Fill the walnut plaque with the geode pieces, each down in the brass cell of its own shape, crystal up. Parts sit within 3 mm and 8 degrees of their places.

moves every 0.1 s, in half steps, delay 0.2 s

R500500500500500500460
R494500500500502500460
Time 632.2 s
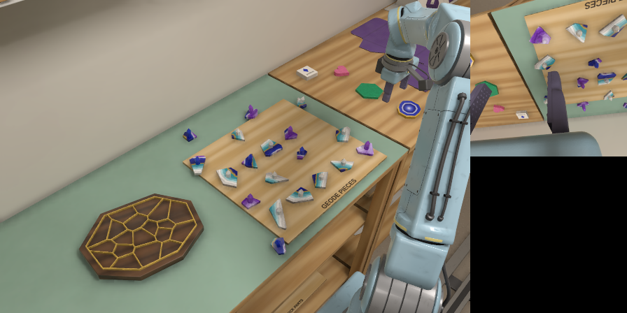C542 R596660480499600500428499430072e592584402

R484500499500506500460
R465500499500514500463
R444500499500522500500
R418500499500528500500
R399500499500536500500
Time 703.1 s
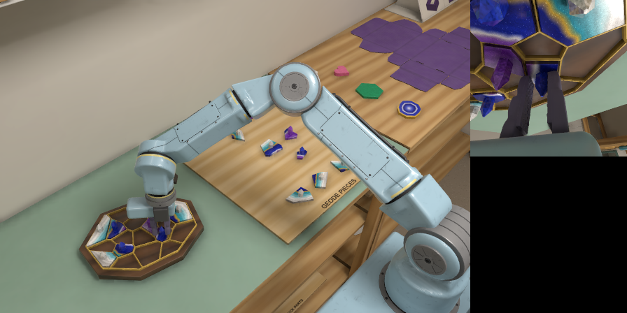C542 R459708412500598481600502509018e531623437

R504460499
R504452499
R515456505501506498500
R532466512503514497506e532468506
R556482522504526495500
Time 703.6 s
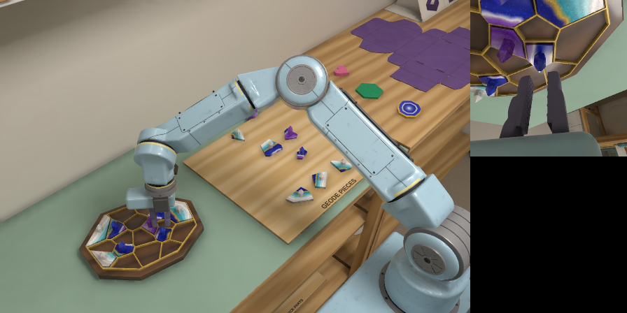C542 R460699412500598482600502508018e534618436

R575494528504534495500
R591500536506542494500
R607500541507548492500
R614500543506552494500
R616500544506552494500
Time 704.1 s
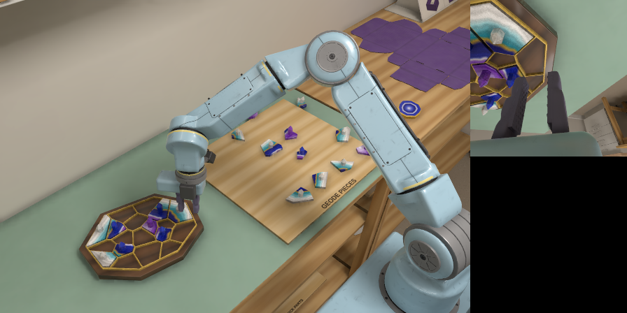C542 R479696420500599486597497478024e547606438

R614500543506552494500
R611500540508550494500e575452482
R615504541508550494500e572458479
R614508543506550496500
R610514542507550498500
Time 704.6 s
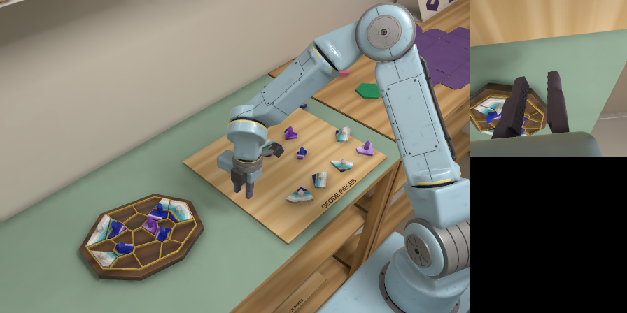C542 R511696431500600493575495434024e569591435

R603520538507548498500
R588522533505540497500
R569522527504532499500
R549518518504522499500
R530512510503512499500
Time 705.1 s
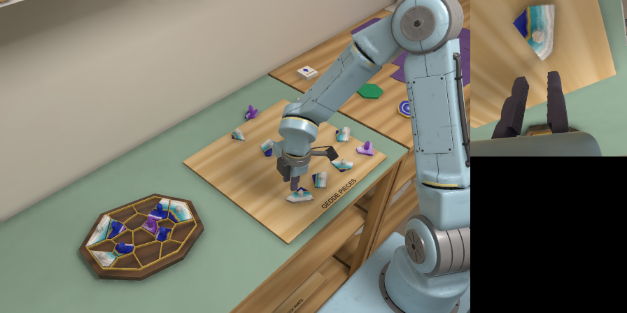C542 R538700442500600498540498408024e584583430

R513508506500506500500
hold
hold
hold
hold
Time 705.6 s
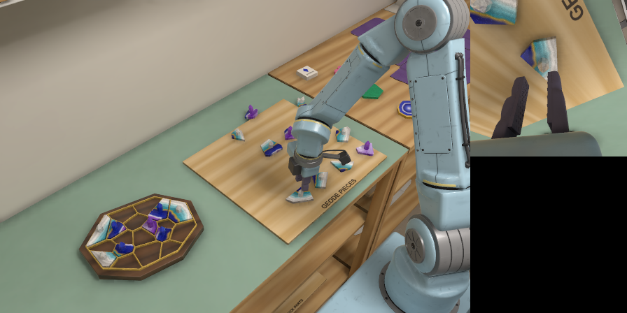C542 R544703444500600499531499405024e585582429

hold
hold
R498500499
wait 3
R501508498501500498500
R499516497
R499522497
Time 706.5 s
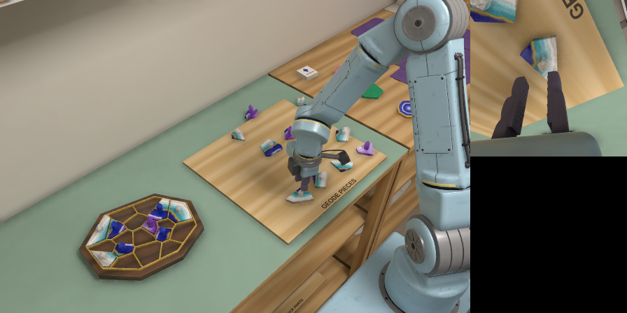C542 R544703444500600499531499405024e585582429

R500526500
R500524500
R500520500
R501514503
R499510502500500500483
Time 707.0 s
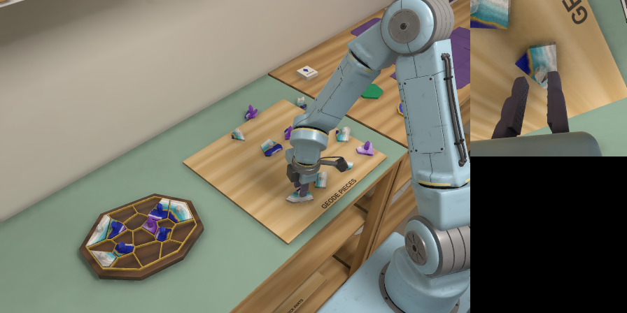C542 R543709443501600499531499405024e580585432

R499504504
hold
R499500502
hold
hold
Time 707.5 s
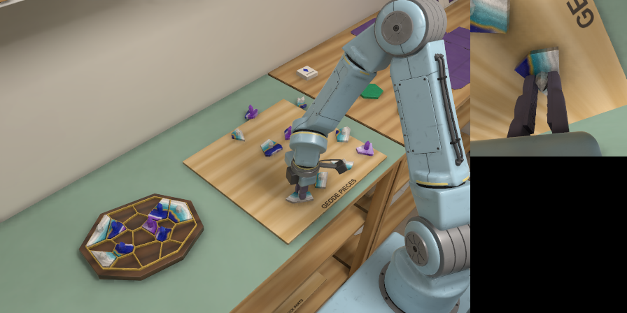C542 R543711444501600499531499405012e579587434

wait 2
R500488500
R500472500500502500500
R496456499500506500500
R488444498500510500500
R472442497500522500500
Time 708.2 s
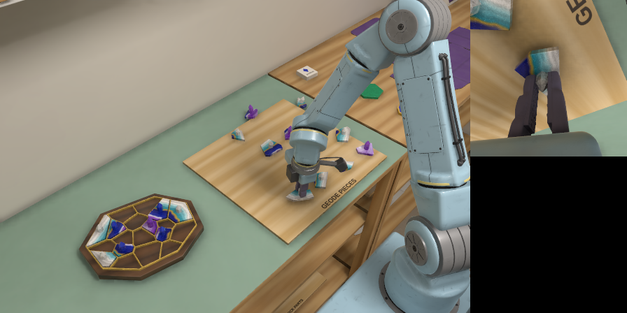C542 R543708444501600500531499405012e581585432

R455446496500536500500
R432462495500554500500
R416478494500568500500
R408492493500574500500
R406498493499576502500
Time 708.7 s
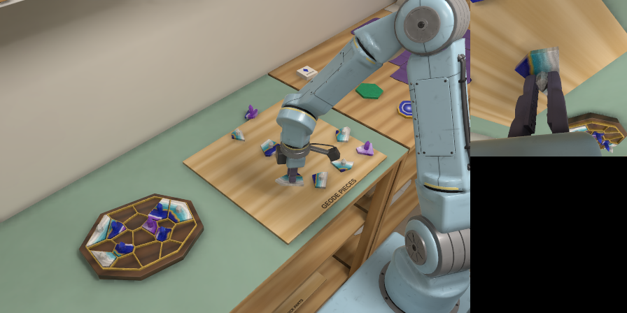C542 R533694443500600500503500400012e582580424

R404500492499578502500
R401500493500580500500e432524497
R406500493500578500500e433526493
R406500493499578502500e432528489
R402500491500578500500e432530484
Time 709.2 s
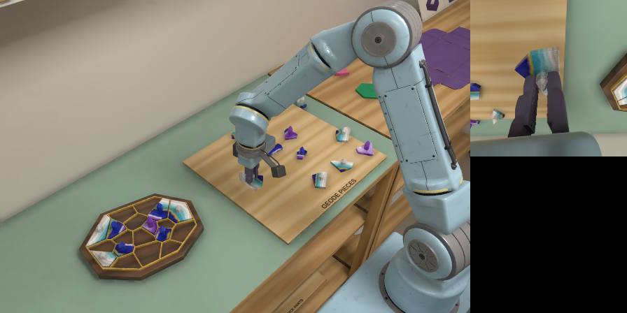C542 R507693441500600499435499424012e563585423

R406500493500578500500e432534482
R404500492500580500500e431536480
R402500491499580502500
R406500493499578502500
R404500492500580500500
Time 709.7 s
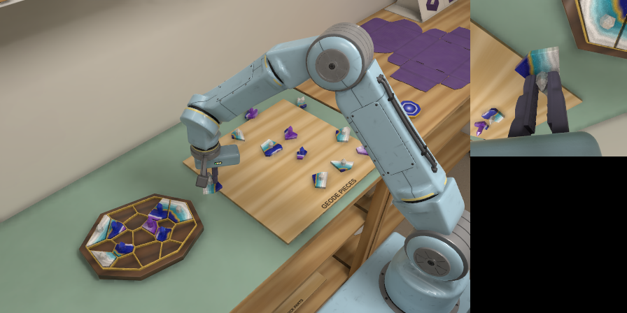C542 R481693439500600499401500490012e544594418

R406502493500576500500
R408504493499574502500
R420510495499566502500
R434514496500554500500
R457514497500536500500
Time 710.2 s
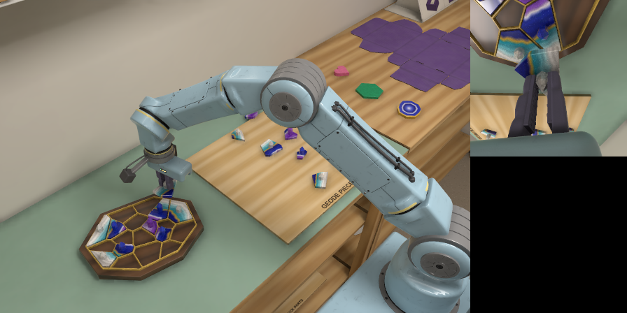C542 R452694437499600498423500564012e522612410

R475510500499522502500
R489506501
R496504499500502500500
hold
hold
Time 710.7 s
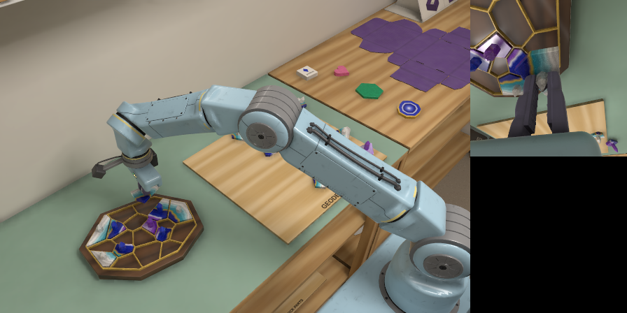C542 R444697436499600498442501581012e517619409

hold
hold
R501510503
R501522504502500501500
R501534504
R500538500
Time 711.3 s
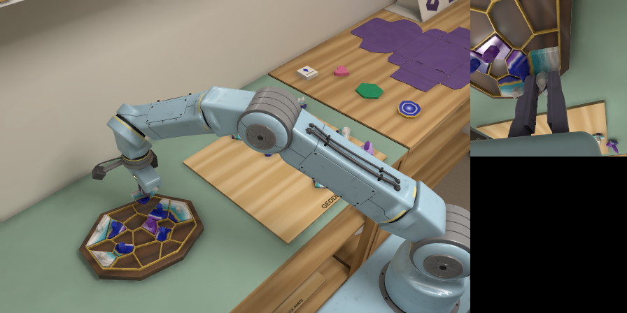C542 R444698436499600499442500581012e516619409

R500534500
R500526500
R500518500
R500514500
R500508500
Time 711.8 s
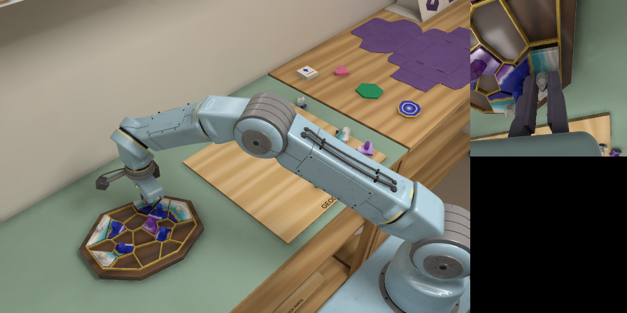C542 R444707437499600499442500581012e515623409

R502506501500500500510
R499504502500500500506
hold
hold
hold
